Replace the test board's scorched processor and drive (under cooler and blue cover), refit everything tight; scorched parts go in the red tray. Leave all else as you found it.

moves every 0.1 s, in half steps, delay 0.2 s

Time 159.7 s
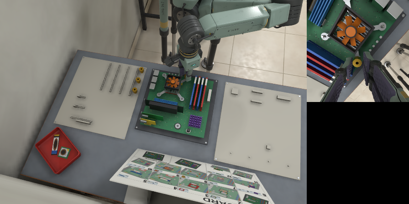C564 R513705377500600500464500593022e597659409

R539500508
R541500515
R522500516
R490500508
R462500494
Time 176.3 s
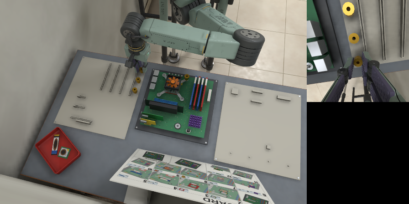C564 R470713392500600500409500541017e559658372

R501466497
R514454478
R527448455
R540458431
R546474419499500498500
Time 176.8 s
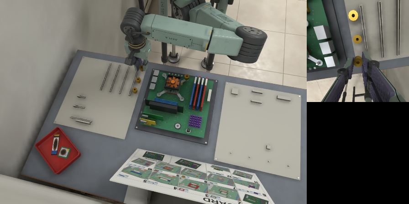C564 R474702385499600500409499541017e562656374

R551482413
R551486415e537506523
R544496424e532490527
R534508440e524496519
R520520466
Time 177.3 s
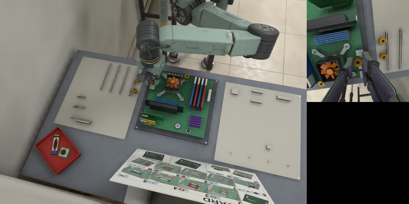C564 R486698365500600501409499541017e573659380

R506524487
R499516498
hold
hold
hold
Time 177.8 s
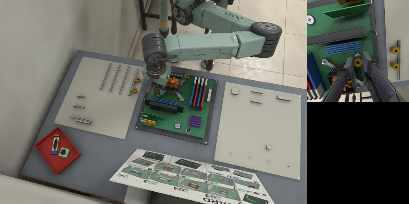C564 R489702361500600500409500541017e574661381

R500504500
R500510500
R500512500
R500512500500504500500
R500508500500526500500
R500502500500552500500e502504499
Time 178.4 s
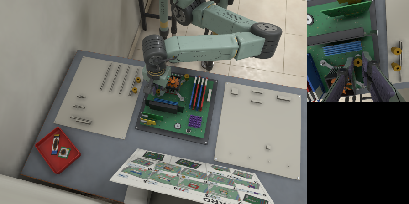C564 R489705361500600500410500544017e575662381

R500502500500570500500e501496502
R500502500500574500500
R500500500500548500500
R500500500500518500500
hold
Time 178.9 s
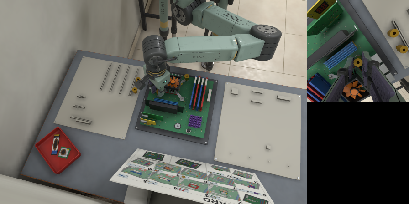C564 R489705361500600500444500583017e575664380

hold
R500502500500500500510
R500502500500500500505
hold
hold
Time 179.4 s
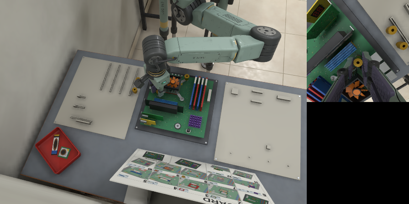C564 R489705361500600500444500583022e575664379

R503498501500498500500
R513498506500486500500
R523500511500476500500
R513500514500482500500
R497500510
